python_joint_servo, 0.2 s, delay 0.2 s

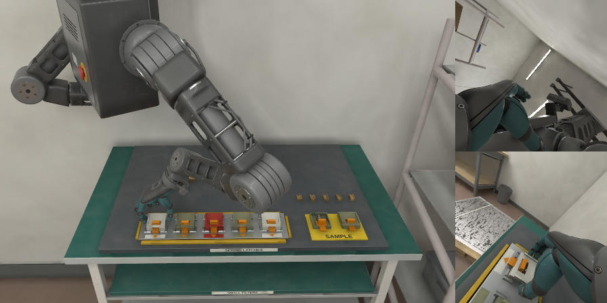R joints 29 47 -106 124 53 -56 -71, 26 -105 55, 1 -1 -100, -87 49 -1, 60, tips 15 9 124, 24 84 125, 7 84 125, -10 42 59. L joints -54 13 -7 138 155 -81 13, 146 147 518, -40 -20 90, -79 57 -22, 96, tips 15 12 123, 21 -106 124, 4 -106 125, -13 -107 122. Torso joints 566. Base. Camera -231 -990 873, 42 73 -54, 87 -50 0
right.servo_j([0.503, 0.829, -1.853, 2.161, 0.933, -0.971, -1.238])
right.gripper.move(0.060)
right.move_thumb(0.015, 0.009, 0.124)
right.move_index(0.024, 0.084, 0.125)
right.move_middle(0.007, 0.084, 0.125)
right.move_ring(-0.010, 0.042, 0.059)
left.servo_j([-0.951, 0.220, -0.117, 2.412, 2.697, -1.406, 0.221])
left.gripper.move(0.096)
left.move_thumb(0.015, 0.012, 0.123)
left.move_index(0.021, -0.106, 0.124)
left.move_middle(0.004, -0.106, 0.125)
left.move_ring(-0.013, -0.107, 0.122)
torso.move(0.566)
base.move(0.000, 0.000, 0.000)

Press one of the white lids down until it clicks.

right.servo_j([0.513, 0.845, -1.849, 2.207, 0.929, -0.995, -1.216])
right.move_ring(-0.010, 0.041, 0.065)
